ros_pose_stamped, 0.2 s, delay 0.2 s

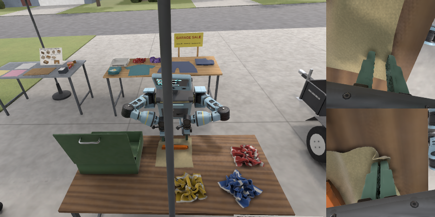R 395 -109 14, 0 0 -100, -100 -1 0, 2. L 381 107 20, 1 1 -100, -100 1 -1, 19. Base. Camera 1735 7 1265, -83 -6 -56, -4 100 -5
right_pose: {position: {x: 0.3951, y: -0.1085, z: 0.0139}, orientation: {x: 0.712, y: -0.702, z: 0.000, w: 0.003}}
right_gripper: {position: 0.0024}
left_pose: {position: {x: 0.3807, y: 0.1068, z: 0.0204}, orientation: {x: -0.702, y: 0.712, z: 0.001, w: 0.005}}
left_gripper: {position: 0.0188}
base: {forward: 0.0000, left: 0.0000, turn_left: 0.000}

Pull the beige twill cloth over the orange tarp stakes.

right_pose: {position: {x: 0.3958, y: -0.1089, z: 0.0109}, orientation: {x: 0.712, y: -0.703, z: 0.001, w: 0.004}}
right_gripper: {position: 0.0049}
left_pose: {position: {x: 0.3963, y: 0.1062, z: 0.0196}, orientation: {x: -0.702, y: 0.712, z: 0.001, w: 0.005}}
left_gripper: {position: 0.0424}
